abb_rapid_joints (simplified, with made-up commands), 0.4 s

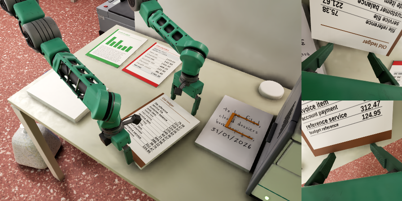R joints 6 6 43 40 150 108 55, 538 -270 48, 1 8 -100, 100 -9 0, 104. L joints -16 29 15 44 152 105 68, 566 49 47, 0 -8 -100, -100 9 0, 104. Torso joints 491. Base. Camera 940 -538 801, -47 50 -73, 72 69 0
T_ROB_R: MoveAbsJ [5.8,5.9,42.8,40.3,150.3,107.9,54.6], v10, fine, tool0;
T_ROB_R: g_MoveTo 103.9;
T_ROB_L: MoveAbsJ [-16.4,28.6,15.3,43.8,151.6,104.9,68.1], v10, fine, tool0;
T_ROB_L: g_MoveTo 103.9;
Set_torso [490.8];
Set_base [0.0,0.0,0.0];

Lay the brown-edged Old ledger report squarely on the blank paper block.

T_ROB_R: MoveAbsJ [5.8,5.0,45.3,41.6,150.5,112.1,52.8], v60, fine, tool0;
T_ROB_R: g_MoveTo 104.0;
T_ROB_L: MoveAbsJ [-16.5,27.3,17.8,46.2,151.7,109.1,66.2], v80, fine, tool0;
T_ROB_L: g_MoveTo 104.0;
Set_base [-0.2,0.0,0.0];
